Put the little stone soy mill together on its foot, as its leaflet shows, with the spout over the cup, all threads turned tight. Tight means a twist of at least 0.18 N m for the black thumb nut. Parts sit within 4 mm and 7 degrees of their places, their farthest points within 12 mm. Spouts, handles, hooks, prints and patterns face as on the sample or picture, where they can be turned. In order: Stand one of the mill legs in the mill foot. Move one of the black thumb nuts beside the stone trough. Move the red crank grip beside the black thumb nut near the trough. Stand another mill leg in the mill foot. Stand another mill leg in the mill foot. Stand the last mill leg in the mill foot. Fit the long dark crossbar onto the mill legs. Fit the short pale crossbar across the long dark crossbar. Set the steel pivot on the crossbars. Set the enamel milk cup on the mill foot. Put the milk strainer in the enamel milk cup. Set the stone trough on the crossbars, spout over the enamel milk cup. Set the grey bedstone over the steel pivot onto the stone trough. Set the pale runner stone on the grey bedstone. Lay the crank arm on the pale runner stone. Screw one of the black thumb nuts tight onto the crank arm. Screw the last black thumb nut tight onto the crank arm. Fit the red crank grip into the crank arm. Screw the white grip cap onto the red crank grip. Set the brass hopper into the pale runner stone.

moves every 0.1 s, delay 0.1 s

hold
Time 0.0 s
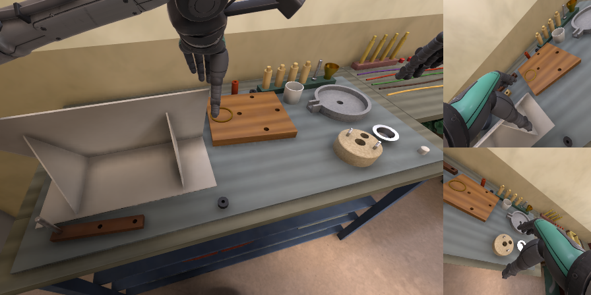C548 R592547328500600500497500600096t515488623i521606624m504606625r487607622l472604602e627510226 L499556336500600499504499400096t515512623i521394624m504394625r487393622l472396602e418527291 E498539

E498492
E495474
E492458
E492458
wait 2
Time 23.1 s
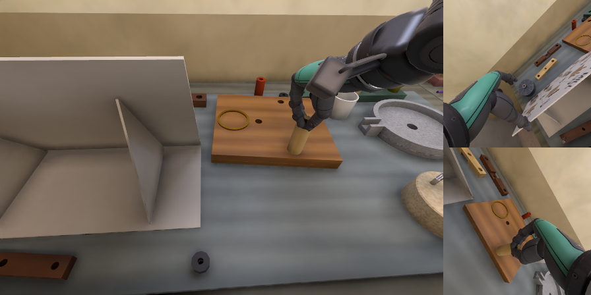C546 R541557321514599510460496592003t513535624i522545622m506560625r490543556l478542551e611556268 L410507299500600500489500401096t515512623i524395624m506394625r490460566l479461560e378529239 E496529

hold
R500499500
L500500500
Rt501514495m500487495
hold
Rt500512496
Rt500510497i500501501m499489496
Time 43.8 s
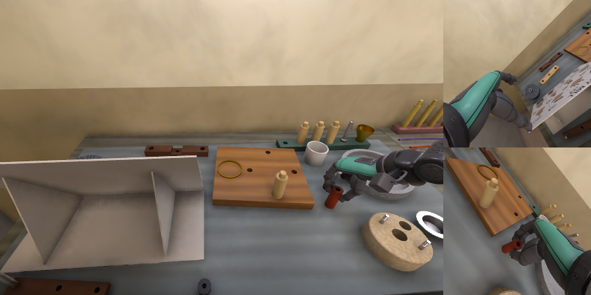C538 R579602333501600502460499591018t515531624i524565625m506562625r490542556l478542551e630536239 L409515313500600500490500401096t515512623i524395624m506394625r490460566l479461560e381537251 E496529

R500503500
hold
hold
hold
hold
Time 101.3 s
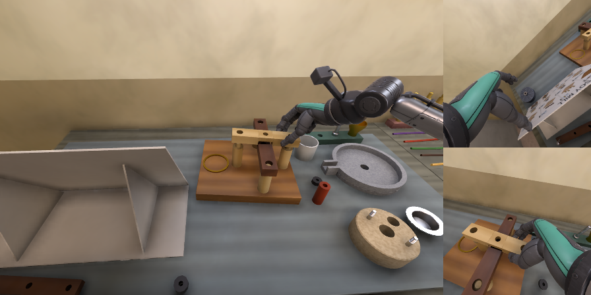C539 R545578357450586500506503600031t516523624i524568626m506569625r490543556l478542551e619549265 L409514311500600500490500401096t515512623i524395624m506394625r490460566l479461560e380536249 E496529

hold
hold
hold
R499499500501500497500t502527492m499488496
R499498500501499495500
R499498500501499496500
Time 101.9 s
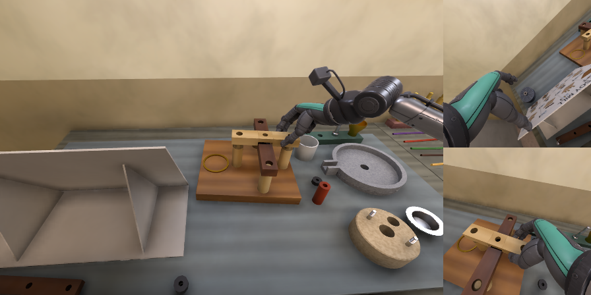C539 R545578357452588500506503600031t515523624i524568626m506569625r490543556l478542551e618549266 L409514311500600500490500401096t515512623i524395624m506394625r490460566l479461560e380536249 E496529

R500499500
R500501500
R501502500
hold
R501501500
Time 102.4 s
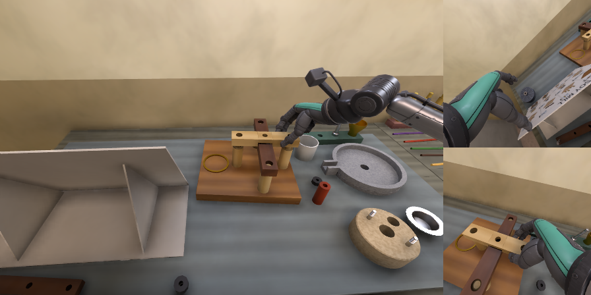C539 R544579357454589500505502600031t515523624i524568626m506569625r490543556l478542551e618549266 L409514311500600500490500401096t515512623i524395624m506394625r490460566l479461560e381536249 E496529

R500501500
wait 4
R500500500t501514497i499492498m500494498
R500499500t501500500i500499500m500499500
Rt500499500i500501500m500501500
R500497500t500499500i500502500m500502500
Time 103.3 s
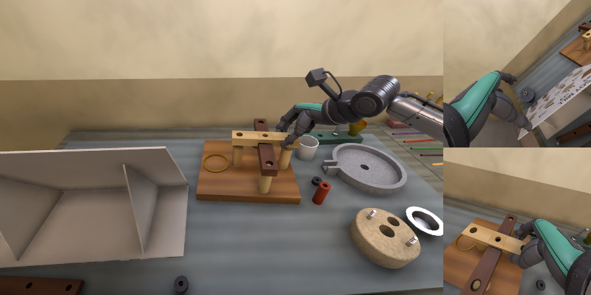C539 R545579357454589500505502600032t515522624i524569626m506569625r490543556l478542551e618549266 L409514311500600500490500401096t515512623i524395624m506394625r490460566l479461560e381536249 E496529

R499488499500500499500t500499500i500502500m500502500
R497480499500500497500t500506499i500495499m500498499r501497510l501497508
R492482500500500493500t501515497i499490498m500493498r501498508l501498506
R488490501500500490500t501520495i499488497m500490497r500499503l501499502
R486496501500500488500t502519495i499490497m500491497r500500497
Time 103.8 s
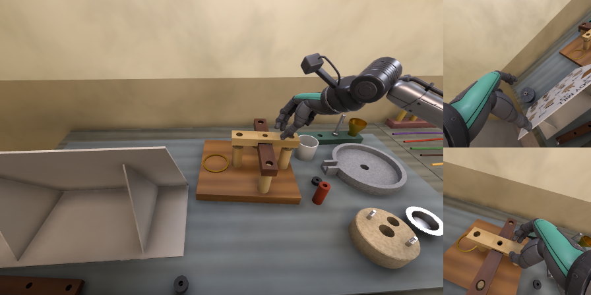C539 R543572357460592500505502600021t516529623i523564625m506567624r490541563l479539557e616548269 L409514311500600500490500401096t515512623i524395624m506394625r490460566l479461560e380536249 E496529

R486499500500500487500t499493502i501502501m500502502r500499503l500499503
R486500499500500487500t499493504i501502502m500499503
R487500500500500488500i501502502m500500503
R487500500500500488500t500501502i500498501m500496501
R486501500500500488500t500504501i500496501m500495500
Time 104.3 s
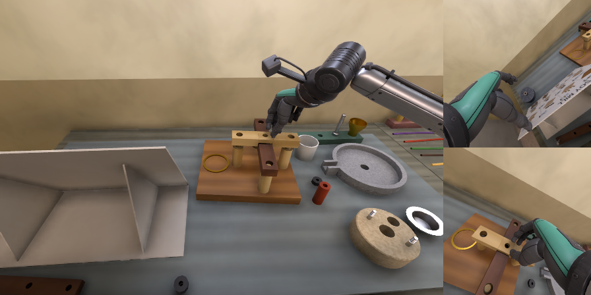C539 R536572357481598500505501600015t515531624i524561625m506562626r490540566l479539559e608547279 L409514311500600500490500401096t515512623i524395624m506394625r490460566l479461560e381536249 E496529

R489502499500500490500t500503499i500499500m500498499
Rt501517494i499492497m500491496r500501498l500501499
R499501500t500505499i500497499m500498499r500501500l501500500
Rt501514496i499492498m500493498r500501499l500501499
R500500500500500500500t502519491i498489496m499491496r500500497l501500497
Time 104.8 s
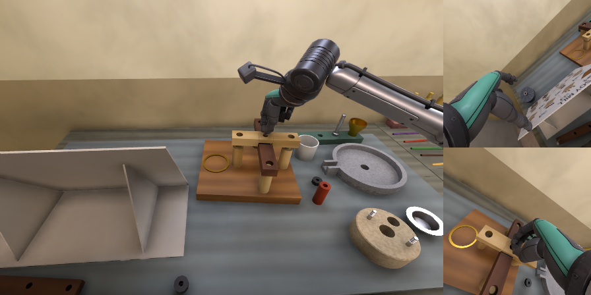C539 R533573357493600500506501600000t516543622i524555624m506555623r490541565l479539559e603546284 L409514311500600500490500401096t515512623i524395624m506394625r490460566l479461560e381536249 E496529

R500501499500500497500t503524488i497487495m499489494l501500497
R499503499500500493500t499491503i500504501m500504502r500500502l500500501
R499505499500500494500r500500502l500500502
R499507500i501504501
R500509500r500500501l500500501
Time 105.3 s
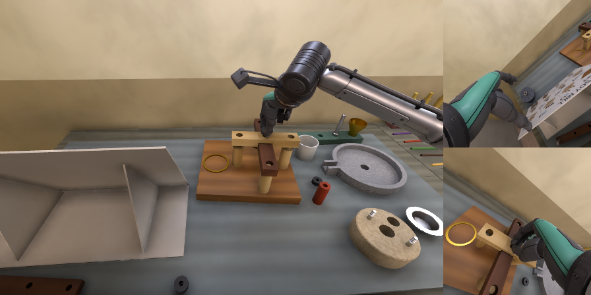C539 R533574357499600500506500600000t515542623i523554624m506555624r491540565l479539558e601546285 L409514311500600500490500401096t515512623i524395624m506394625r490460566l479461560e381536249 E496529

R501511500
R501513500t501496502
R501515500t501495502
R501516500
Rt501493502i500501501m500501501
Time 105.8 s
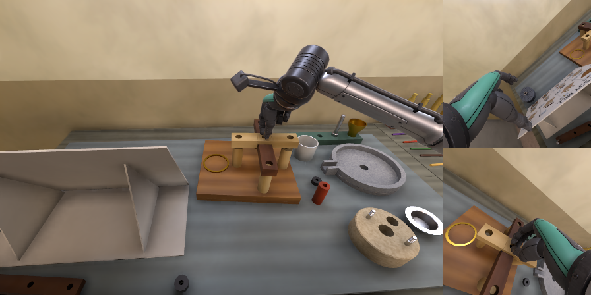C539 R533575358499600501505499600002t515540624i524557625m506556624r491540566l479539559e601547286 L409514311500600500490500401096t515512623i524395624m506394625r490460566l479461560e381536250 E496529

hold
Rt501492502m501501502
hold
Rt501492502i500501500m501502502
Rt500491502
R501515499m500504503
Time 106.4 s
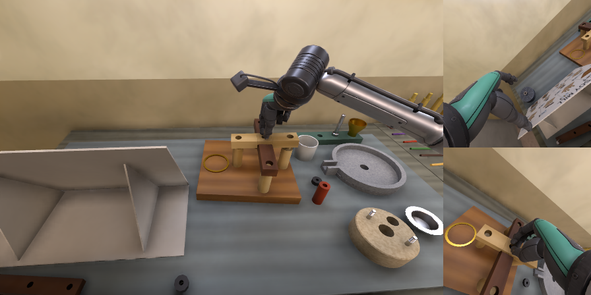C539 R533575358499600501506499600002t515539624i524557625m507555624r491540566l479539559e601547286 L409514311500600500490500401096t515512623i524395624m506394625r490460566l479461560e381536250 E496529

Rt500491502
R501516499t500490502
R501517498m500505503
R501518498498500499500t500490502
R501519498m500506503
Rt500489503m500506504
hold
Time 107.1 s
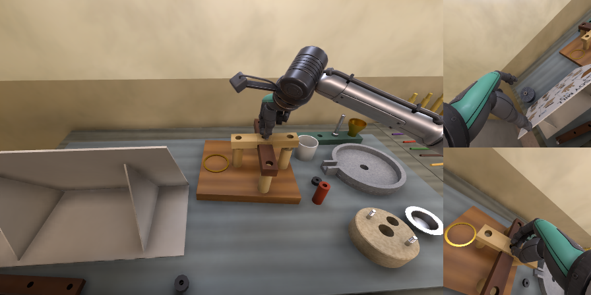C539 R533575358500600502505498600003t515539624i524557626m506555624r491540566l479539559e601547286 L409514311500600500490500401096t515512623i524395624m506394625r490460566l479461560e381536250 E496529

Rm500507504
Rt500488503
hold
Rt501487503m501508505
hold
Rt501486503
R502518499m501509505
R501510499499500500500t500485503
R500500499500500500500m501510505
R500497500
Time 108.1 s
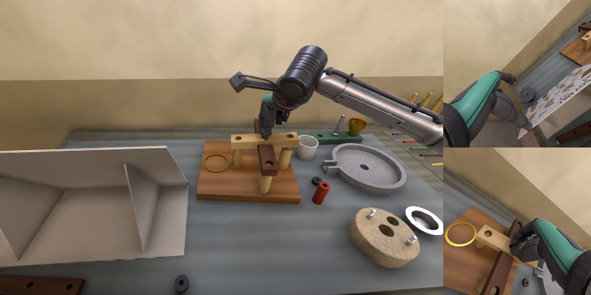C539 R533575358500600502505498600007t516535625i524557626m506556625r491540566l479539559e601547286 L409514311500600500490500401096t515512623i524395624m506394625r490460566l479461560e381536250 E496529

R501498501500500501500t500496500m500509504
Rt500508498m500505502
Rt500511498m500502501
Rt500509498m500500499
Rt500505499m500498498
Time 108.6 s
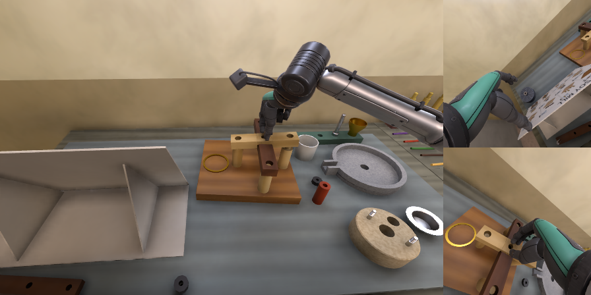C539 R533574357500600502505498600014t515531625i524557626m507564629r491540566l479539559e601546285 L409514311500600500490500401096t515512623i524395624m506394625r490460566l479461560e381536250 E496529

Rm500497498
Rm500496498
Rm500495498
R504500500499500500500
R510501500498500500500
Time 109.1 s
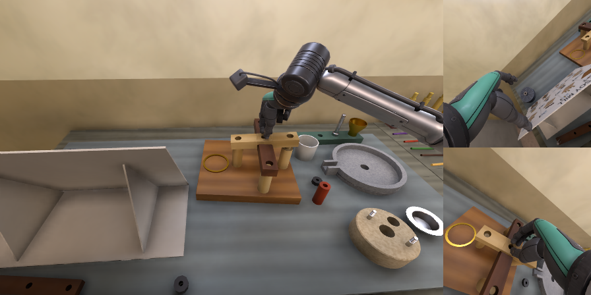C539 R533574357500600502505498600007t515536624i524557626m507558626r491540566l479539559e601546285 L409514311500600500490500401096t515512623i524395624m506394625r490460566l479461560e381536249 E496529

R518500500498500500500
R523499499
R520499499
R514502499
R507504500
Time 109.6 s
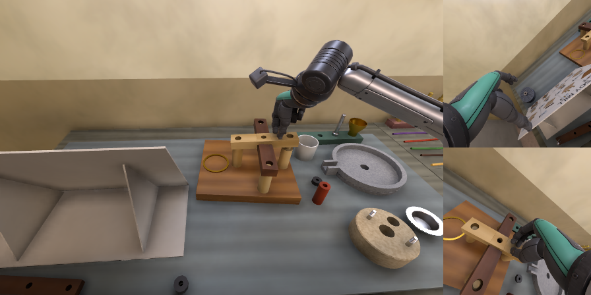C539 R542574357499600500505500600006t515536624i524557626m507556625r491540566l479539559e606546281 L409514311500600500490500401096t515512623i524395624m506394625r490460566l479461560e380536249 E496529

R503505501
R501506501m499502501
R501507501t500501500
R501507501
R501508500
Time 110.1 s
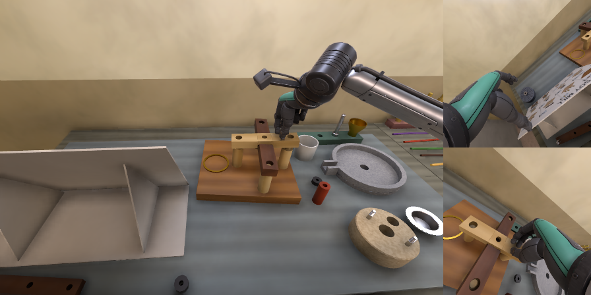C539 R543574357499600500505500600006t515536624i524557626m506556625r491540566l479539559e607546281 L409514311500600500490500401096t515512623i524395624m506394625r490460566l479461560e381536250 E496529

R501509500m500502502e501499499
R501510501
Rm501502502
hold
Rm501502501
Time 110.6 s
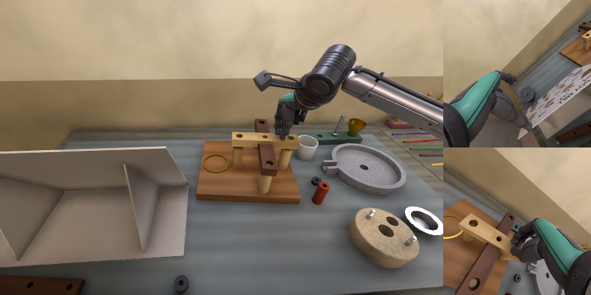C539 R543575358499600500505500600005t515537624i524557626m506557626r491540566l479539559e607546281 L409514311500600500490500401096t515512623i524395624m506394625r490460566l479461560e380536250 E496529

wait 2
R500506500m500502500
R502504500
R502504500t501500500i500499500m500502500
R503504499m500500499
Rm500499500
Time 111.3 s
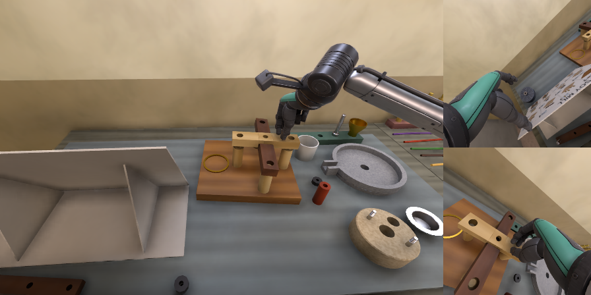C539 R544575357499600500505500600006t516537624i524557626m506558626r491540566l479539559e608546280 L409514311500600500490500401096t515512623i524395624m506394625r490460566l479461560e381536249 E496529

R502505499
Rt499500500m500499500
Ri499499499
Rt498499500
hold
Ri500501500
hold
Rt497498501
Rt497497501
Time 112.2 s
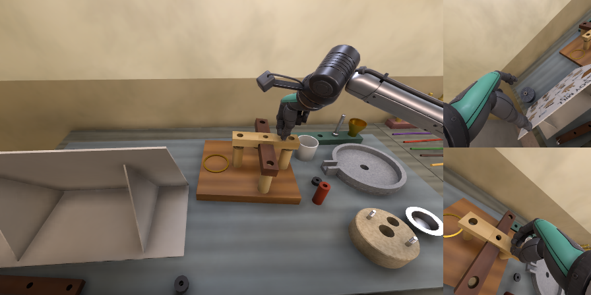C539 R544575357499600500505500600004t517538624i523557625m506557625r491540566l479539559e608546279 L409514311500600500490500401096t515512623i524395624m506394625r490460566l479461560e381536250 E496529

R501503501t496497501
R499500502
R496496504t496496500
R489495514t497497500
R483496523t501500500
R479500523t502502500
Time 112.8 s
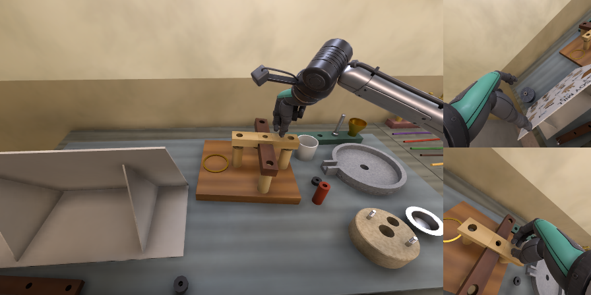C539 R541574361499600499505501600008t513535624i523557625m506557625r491540566l479539559e605546282 L409514311500600500490500401096t515512623i524395624m506394625r490460566l479461560e380536249 E496529

R479504519
R486508510
R494511503
R499510500
R499509500
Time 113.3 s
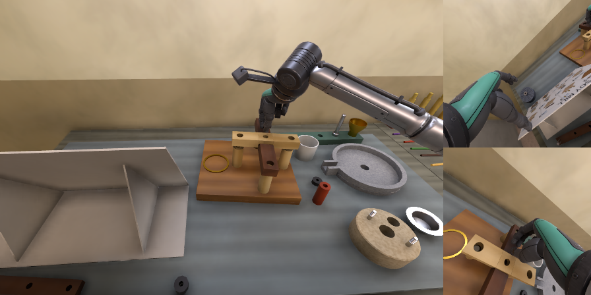C539 R535577367500600499505501600005t515537624i523557625m506557625r491540566l479539559e597547288 L409514311500600500490500401096t515512623i524395624m506394625r490460566l479461560e381536249 E496529

R498509500
R497511500t501500500
R496511500
R496511501
R495511501t503498501
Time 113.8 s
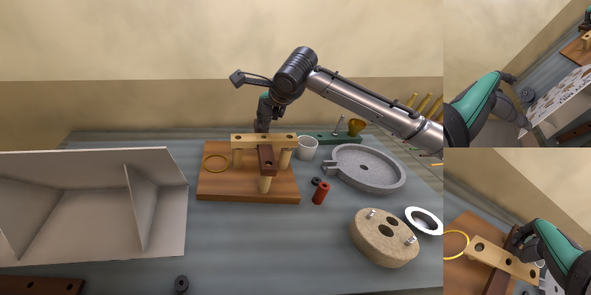C539 R533578368499600500505500600004t513538624i523557625m506557625r491540566l479539559e596548289 L409514311500600500490500401096t515512623i524395624m506394625r490460566l479461560e380536250 E496529

R494511501t504498501
Rt506498501
Rt507498501
Rt508498502
Rt509498502
Rt510498502m500501501
Rt511497501
Rt512497501
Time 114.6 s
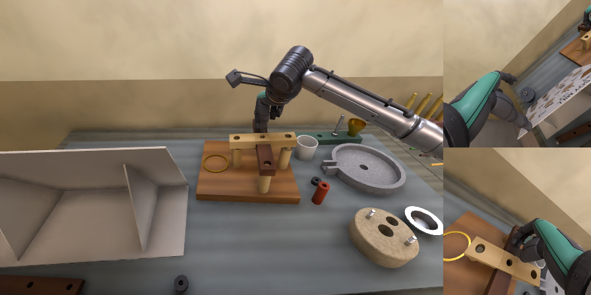C539 R531578368500600500505500600004t511538624i523557625m506557625r491540566l479539559e594548290 L409514311500600500490500401096t515512623i524395624m506394625r490460566l479461560e380536250 E496529

Rt512497501
R498511500
R501511500
R505511499m500501500e506500497
R508511499
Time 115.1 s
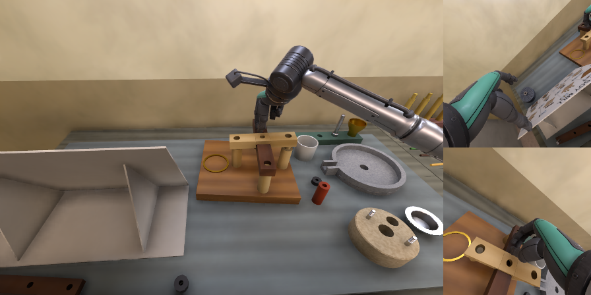C539 R532578368499600500505500600005t519537624i523557625m506556625r491540566l479539559e595548290 L409514311500600500490500401096t515512623i524395624m506394625r490460566l479461560e380536250 E496529

R509511499t502496501
R509511499t499496501
R508511499t497495501
Rt495494502
Rt491494502
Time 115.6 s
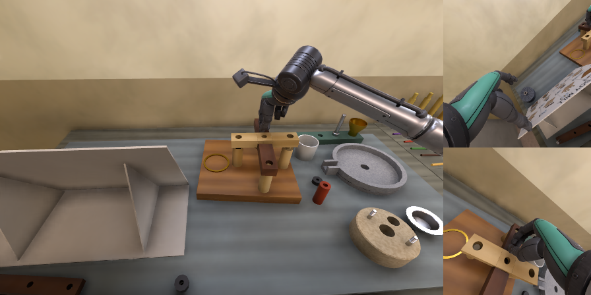C539 R534578367499600501505500600003t525539624i523557625m506557625r491540566l479539559e598547288 L409514311500600500490500401096t515512623i524395624m506394625r490460566l479461560e381536250 E496529

R504510500t490501500i500499500m500499500
Rt491508497i499496499m500495498r499500498l500500498
Rt493513495i499494498m499493497r500500497l501500497
Rt497510496
Rt499505498i500498499m500499499r500500497l501501497
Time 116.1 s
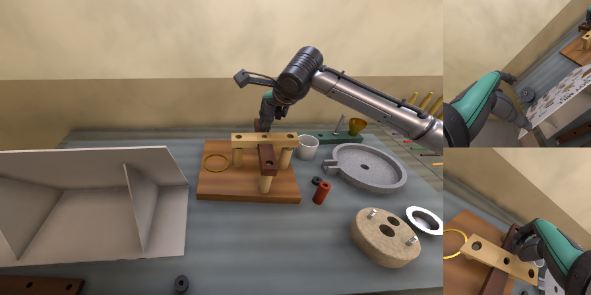C539 R535578367499600501505499600000t517545622i523554624m506552623r490540563l479539557e598547287 L409514311500600500490500401096t515512623i524395624m506394625r490460566l479461560e381536250 E496529

Rt498492503i501503502m501505503r500500502l500500502
R503508499i501504502
R500504500m500504502r500499503l500500503
R498499501t498492502i501505502r500500502l500500502
R500493500t498492502m500502501
R504487498t499493501m500501500
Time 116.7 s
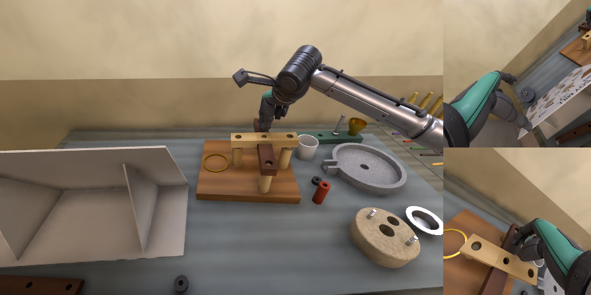C539 R534577367499600500505500600002t515540624i524556625m506556625r490540565l479540559e597547288 L409514311500600500490500401096t515512623i524395624m506394625r490460566l479461560e381536250 E496529

R511487489t500499500i500499500
R517492480t501502500i499498499
R517498476
R513501479
R507504487
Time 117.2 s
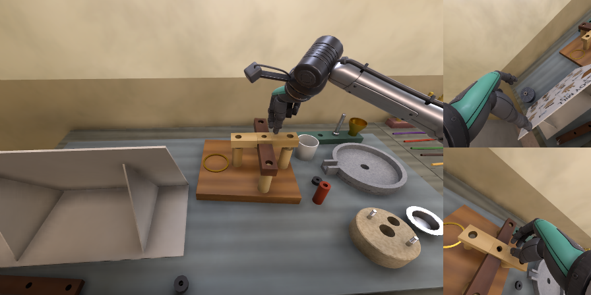C539 R540573360499600500505500600006t515536625i524557626m506557625r490540566l479539560e603546283 L409514311500600500490500401096t515512623i524395624m506394625r490460566l479461560e381536250 E496529

R503506495t500500499
R503506500
R504507500
R505508500
R506509500
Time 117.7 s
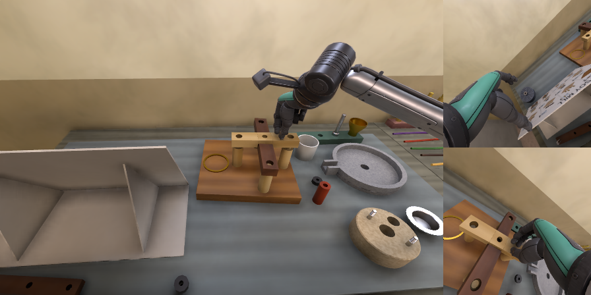C539 R543574357499600500505500600006t515536624i523557625m506557625r490540566l479539560e607546280 L409514311500600500490500401096t515512623i524395624m506394625r490460566l479461560e381536250 E496529

R506510500t500504499i500498499m500498499
R505511501t500510497i499494498m500495498r500500497l500500498
R504511501t501517494i498491497m500492496
Rt501517493i498491497m499493496l501500497
Rt501511495i499495498m499496498r500500497
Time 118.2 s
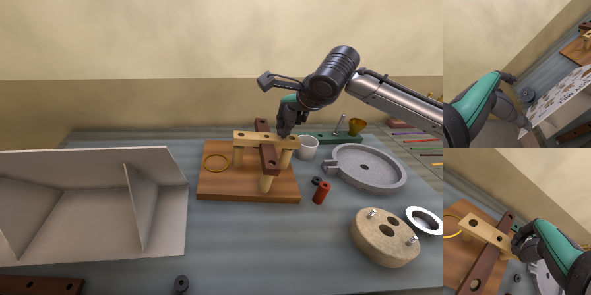C539 R545575357499600501505499600000t516543622i523553624m506553623r490540564l479539558e608547279 L409514311500600500490500401096t515512623i524395624m506394625r490460566l479461560e381536250 E496529

Rt500492503i501506502m500505503r500500502l500500502
Rt500492503i501507503l500500502
Ri501508503
Rt500492503i501508503r499500502l500500501
Ri502509503
